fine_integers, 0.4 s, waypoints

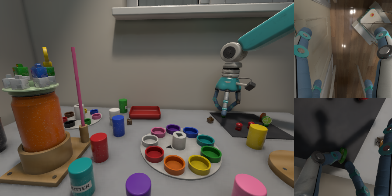R 317 -640 45, 0 0 -100, 95 30 0, 14, tips 0 -13 123, 90 0 114, 0 14 123, -96 0 108. L 389 266 340, 0 0 -100, 0 -100 0, 126, tips 0 73 123, 73 0 123, 0 -73 123, -73 0 123. Base. Head -42 16. Camera 147 -62 234, 71 -64 -28, -67 -74 0
31718,-64013,4478,-18620,-25296,-12,1376,0,-1348,12301,8988,0,11390,0,1368,12304,-9642,0,10812,38866,26617,34023,31413,3,-33,12610,0,7273,12312,7280,0,12308,0,-7278,12309,-7280,0,12308,0,0,0,-7318,2795

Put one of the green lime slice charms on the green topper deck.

31812,-64018,3534,-18651,-25354,2,0,0,-505,12312,9587,0,10792,0,583,12329,-9649,0,10804,38879,26625,34016,31411,-1,-31,12610,0,7273,12312,7281,0,12308,0,-7278,12309,-7280,0,12308,15,-2,-5,-7312,2794
